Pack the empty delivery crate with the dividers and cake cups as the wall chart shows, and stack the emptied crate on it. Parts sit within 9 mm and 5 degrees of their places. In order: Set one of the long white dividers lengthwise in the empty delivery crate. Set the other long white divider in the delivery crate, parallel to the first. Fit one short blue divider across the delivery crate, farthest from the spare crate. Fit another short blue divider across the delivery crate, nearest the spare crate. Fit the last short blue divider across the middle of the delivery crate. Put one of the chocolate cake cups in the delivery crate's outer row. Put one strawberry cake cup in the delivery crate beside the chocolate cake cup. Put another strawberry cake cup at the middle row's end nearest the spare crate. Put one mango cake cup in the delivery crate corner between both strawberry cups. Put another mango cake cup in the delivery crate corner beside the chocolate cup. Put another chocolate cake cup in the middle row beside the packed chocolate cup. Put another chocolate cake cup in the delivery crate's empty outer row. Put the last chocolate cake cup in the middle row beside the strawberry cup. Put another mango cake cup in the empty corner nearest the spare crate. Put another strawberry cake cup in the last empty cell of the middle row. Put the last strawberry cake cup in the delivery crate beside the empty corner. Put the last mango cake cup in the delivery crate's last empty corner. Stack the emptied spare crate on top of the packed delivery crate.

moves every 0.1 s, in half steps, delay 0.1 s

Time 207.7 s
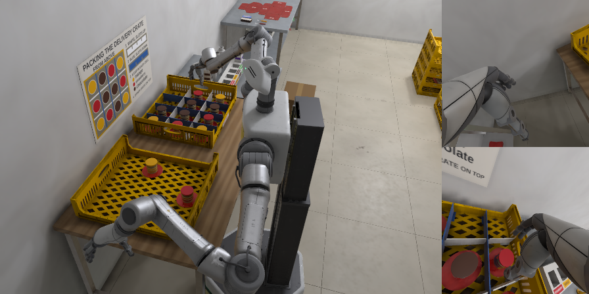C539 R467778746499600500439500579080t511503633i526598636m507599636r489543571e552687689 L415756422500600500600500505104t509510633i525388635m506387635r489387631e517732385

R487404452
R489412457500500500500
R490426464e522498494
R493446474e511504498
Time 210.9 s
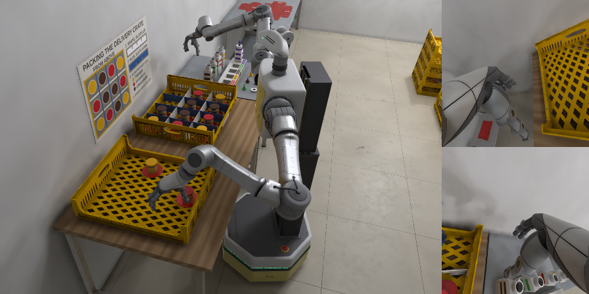C539 R458754795500600500428500569080t511503633i526598636m507599636r489543571e564684759 L458756479500600500598500520104t509510633i525388635m506387635r489387631e563732455

B493474507
B496484504
hold
hold
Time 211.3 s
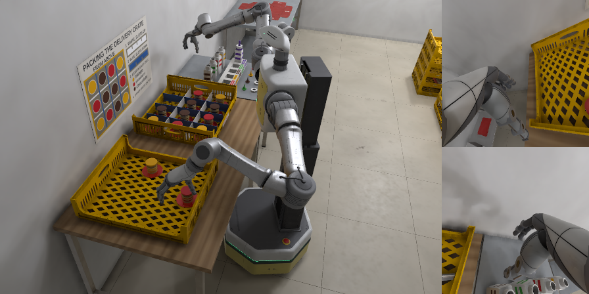C539 R457754802500600500427500568080t511503633i526598635m507599636r489543571e563684772 L463756486500600500597500522104t509510633i525388635m506387635r489387631e569732468

hold
hold
hold
hold
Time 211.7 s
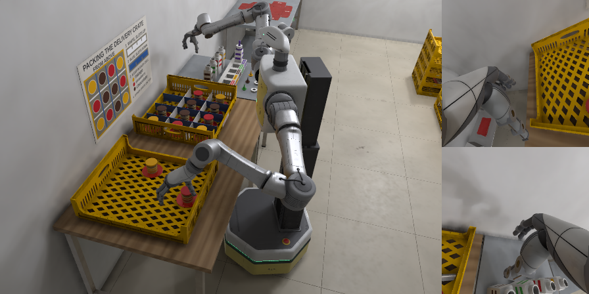C539 R457753801500600500427500568080t511503633i526598636m507599636r489543571e563684771 L462756486500600500597500522104t509510633i525388635m506387635r489387631e569732467

hold
hold
R502498496
R497500484
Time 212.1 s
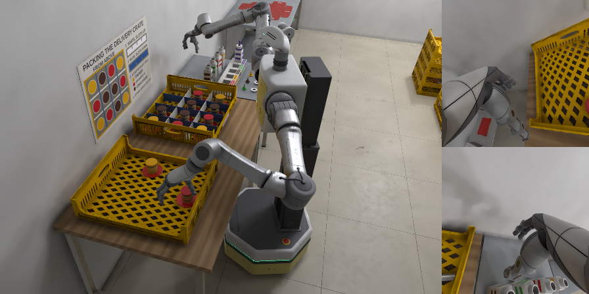C539 R457753802500600500427500568080t511503633i526598636m507599636r489543571e563684771 L462756486500600500597500522104t509510633i525388635m506387635r489387631e569732467

R492504467
R484508442500498500500
R478510421500496500500
R474512403500494500500
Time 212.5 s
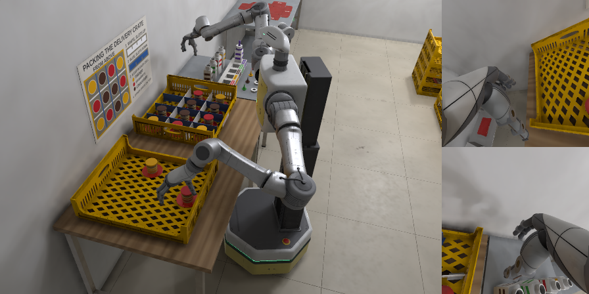C539 R453755790500600500426500567080t511503633i526598635m507599636r489543571e560684772 L462756486500600500597500522104t509510633i525388635m506387635r489387631e569732467

R471516395500490500500
R471518392500486500500
R474518392498484501500
R476516391498480501500
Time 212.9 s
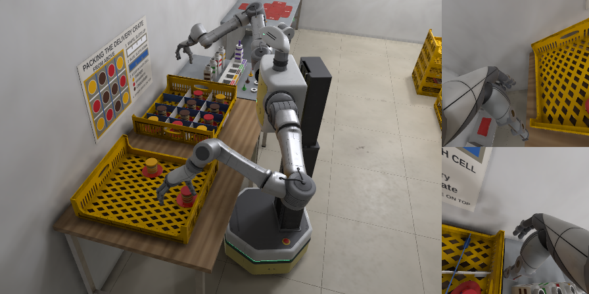C539 R447759767500600501420499560080t511503633i526598636m507599636r489543571e552685772 L462756486500600500597500522104t509510633i525388635m506387635r489387631e569732467

R479516391499476498500
R479518391499474498500
R479518391497472500500
R483516390498472501500
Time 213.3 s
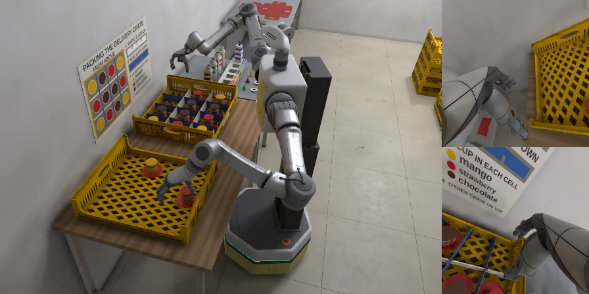C539 R442763746500600501411500546080t511503633i526598635m507599636r489543571e544686772 L462756486500600500597500522104t509510633i525388635m506387635r489387631e569732467

R486516390498470501500e440508489
R486518390500470500500e436506487
R487516389499472498500e429508483
R490518389497472500500
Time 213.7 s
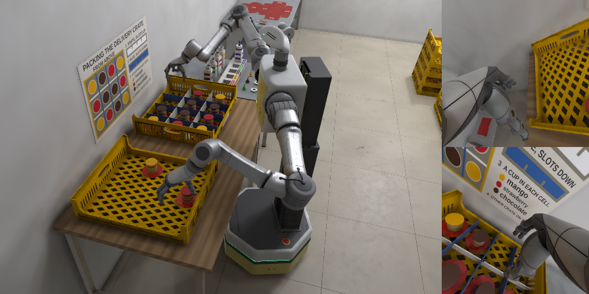C539 R438767719500600501403500524080t511503633i526598636m507599636r489543571e528688769 L462756486500600500597500522104t509510633i525388635m506387635r489387631e569732467

R491516390498470501500
R495518392500470500500
R497518391500472500500
R498518389497472500500e423516461
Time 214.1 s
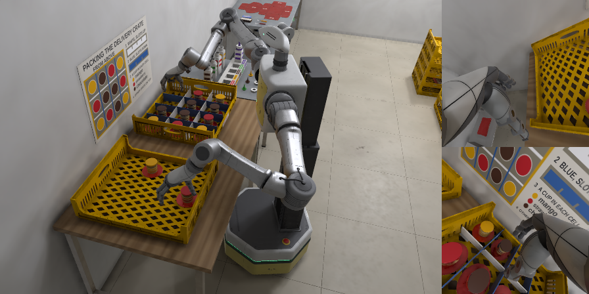C539 R437771699500600501400500505080t511503633i526598636m507599636r489543571e517691765 L462756486500600500597500522104t509510633i525388635m506387635r489387631e569732467

R498518389497472500500
R501516390498472501500
R504518390498470501500
R505518391498470501500e427520444
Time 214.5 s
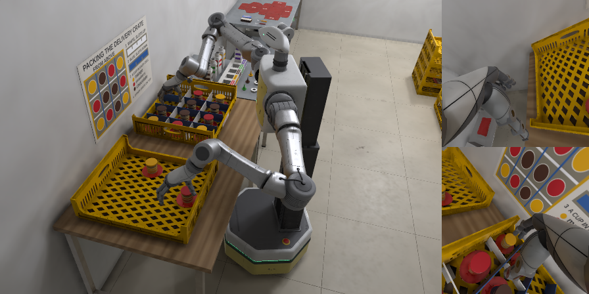C539 R436775671500600501402500481080t511503633i526598636m507599636r489543571e497697754 L462757486500600500597500522104t509510633i525388635m506387635r489387631e569732467

R507516390499472498500
R510516390499472498500
R511518392498472501500
R513516390498470501500e439522428
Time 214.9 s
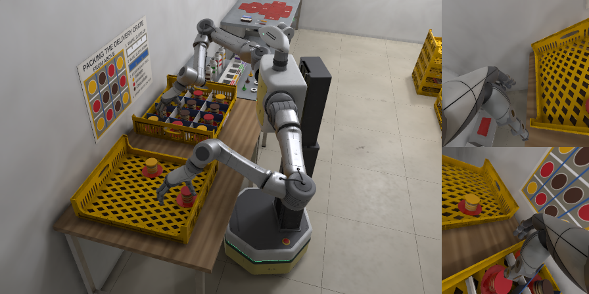C539 R438779647500600501408501461080t511503633i526598635m507599636r489543571e482702740 L462757485500600500597500522104t509510633i525388635m506387635r489387631e569732467

R514516392498472501500e443520423
R517516392498472501500e447520419
R520516392497472500500e453520419
R521518394497470500500e459522417
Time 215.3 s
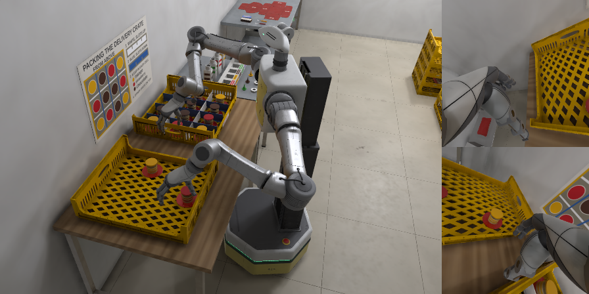C539 R441783623500600501419501442080t511503633i526598636m507599636r489543571e470705723 L462757485500600500597500522104t509510633i525388635m506387635r489387631e569732467

R522518392498470501500e462524414
R524516394498472501500e466520410
R525514392498472501500e470518409
R527516394497472500500e476516409
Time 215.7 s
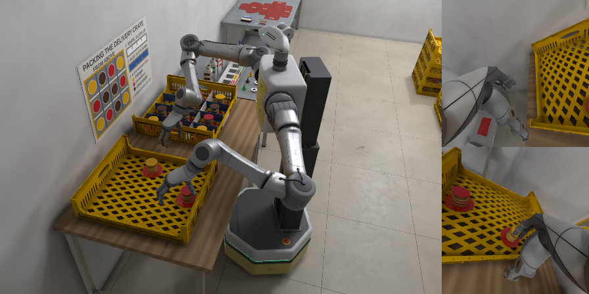C539 R445787603500600501431501428080t511503633i526598636m507599636r489543571e464708708 L462756485500600500597500522104t509510633i525388635m506387635r489387631e569732467

R529516394499472498500
R531516396498474501500
R534516396498476501500
R535516397498480501500e498512398
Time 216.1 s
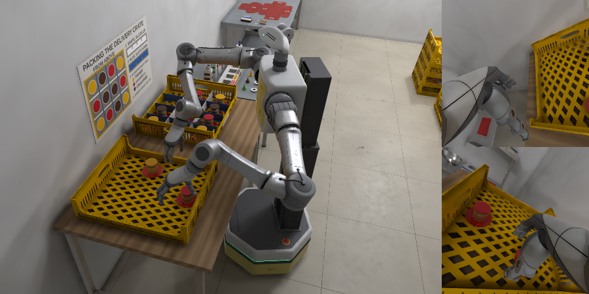C539 R452792576500600501449501414080t511503633i526598635m507599636r489543571e460712682 L462757485500600500597500522104t509510633i525388635m506387635r489387631e569732467

R536514396497482500500
R536514396497486500500
R536516399498490501500
R537514406498492501500
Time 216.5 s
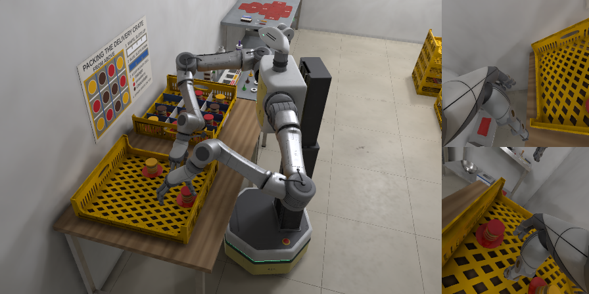C539 R460796553501600501459501409080t511503633i526598635m507599636r489543571e462715660 L462757485500600500597500522104t509510633i525388635m506387635r489387631e569732467

R535512416e524516415
R525508438498498501500
R517504461
R510502484
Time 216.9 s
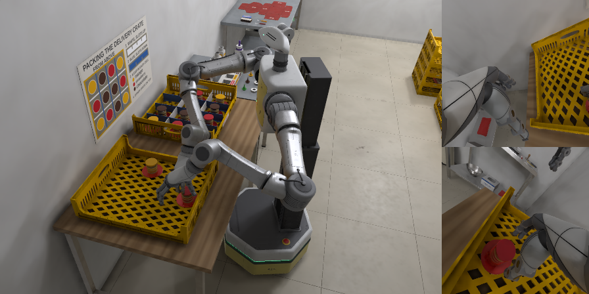C539 R465798540500600501461501408080t511503633i526598636m507599636r489543571e465717648 L462757485500600500597500522104t509510633i525388635m506387635r489387631e569732467

hold
R500498503
hold
R501500502t501504501i500499500m500498500
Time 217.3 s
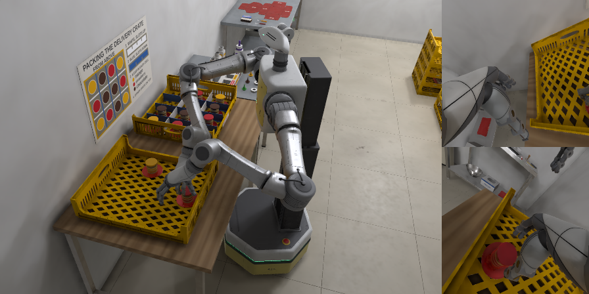C539 R466798538500600500461500408080t511503633i526598636m507599636r489543571e466718646 L462757486500600500597500522104t509510633i525388635m506387635r489387631e569732467

R503508503t501507501i500495500m500495500
R502520506t501506500
R502532506497500500500i500495500m500495500
R501538504t500503500i500495500m500495500
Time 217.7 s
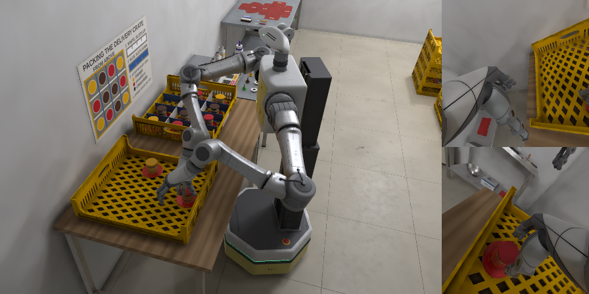C539 R466802539500600500461500408068t512509634i526593635m507594636r489543571e466722646 L462757485500600500597500522104t509510633i525388635m506387635r489387631e569732467

R500534503t501504500i500495500m500495500
R501526502t501504500i500495500m500495500
Rt501504500i500495500m500495500
R503502503t501504500i500495500m500495500
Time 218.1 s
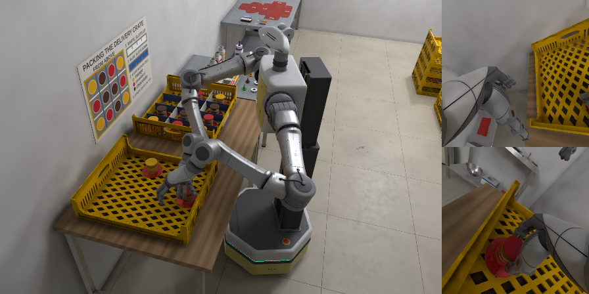C539 R466808539500600500461500408059t512513634i526588635m507588636r489543571e467727646 L462757485500600500597500522104t509510633i525388635m506387635r489387631e569732467

Rt501504500i500495500m500495500
Rt501504500i500495500m500494500
Rt500499500i499500500m500494500
Rt500503500i499499500m500499499
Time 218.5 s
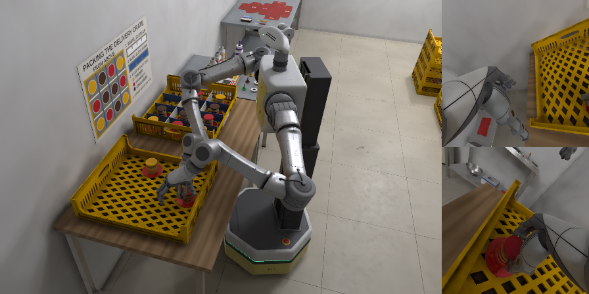C539 R466808539500600499461500408053t513514634i526584636m507582636r489543571e467727646 L462757486500600500597500522104t509510633i525388635m506387635r489387631e569732467

Rt501508500i499497500m500498499r500500499
Rt501514498i500494499m500497498r500500497
Rt501513499m500495499
Rt501513499i500493499m500493499r500500497
Rt501512499r500500497
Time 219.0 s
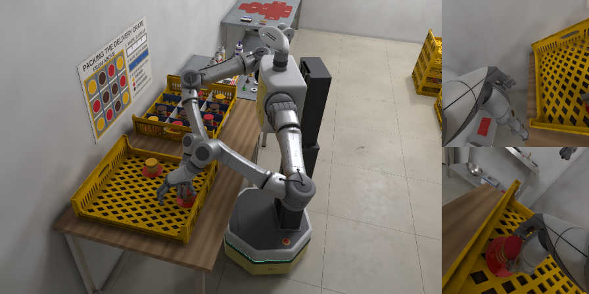C539 R466808539500600499461500408051t513516634i526584635m507583635r489543568e467727646 L462757486500600500597500522104t509510633i525388635m506387635r489387631e569732467

Rt501512498r500500497
R503498503t501512498i499493499r500500497
Rt501512498r500501497
R501498504t501512498r500501497
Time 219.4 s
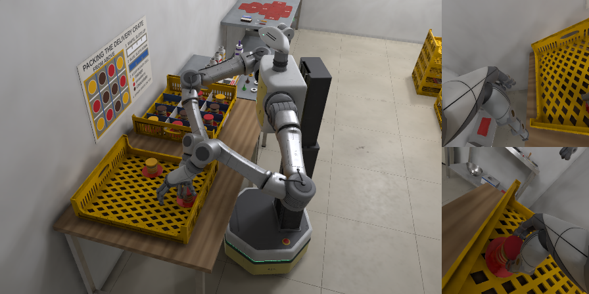C539 R466808539500600499461500408050t513516634i526583635m507582636r489544564e467727646 L462757486500600500597500522104t509510633i525388635m506387635r489387631e569732467

Rt501513498r500501497
Rt501513499r500501498
hold
R501488502t501513499r499502499
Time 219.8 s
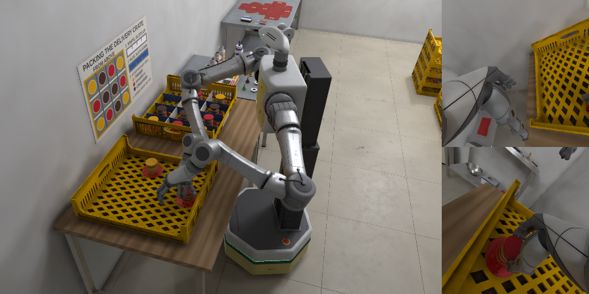C539 R466808539500600499461499408050t513516634i526583635m507582636r489545561e467728647 L462757486500600500597500522104t509510633i525388635m506387635r489387631e569732467

R503474503
R502452506e494458500
R501426510e491432505
R497410524
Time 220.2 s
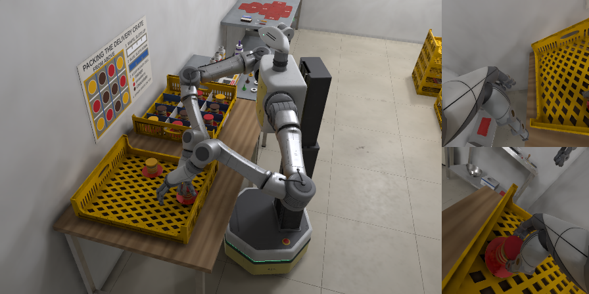C539 R465799540500600499461499408050t513516634i526583635m507582636r488547560e466719648 L462757485500600500597500522104t509510633i525388635m506387635r489387631e569731467

R493406546500504500500
R489416569500506500500
R483430587500508500500
R481452599502510499500e488452586
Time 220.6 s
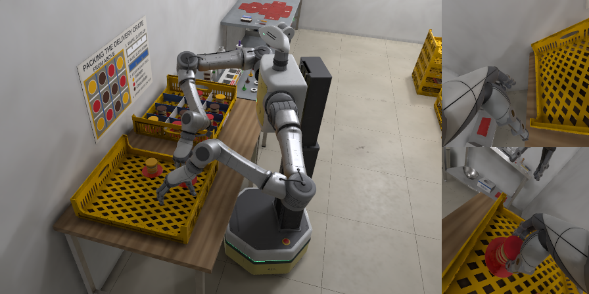C539 R463782553500600499457499410050t513516634i526583635m507582636r488547560e461706662 L462757486500600500597500522104t509510633i525388635m506387635r489387631e569732467

R482468607502512499500
R482480609502514499500
R479488612503516500500
R477494613503518500500e505492597
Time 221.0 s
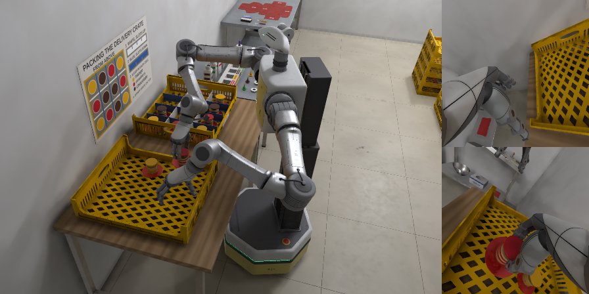C539 R459777572500600499450499414050t513516634i526583635m507582636r488547560e460702678 L462757486500600500597500522104t509510633i525388635m506387635r489387631e569732467

R479496615502518499500e512492596
R480496614502518499500e518492599
R480498614502518499500e523492599
R479496612502518499500e529492600
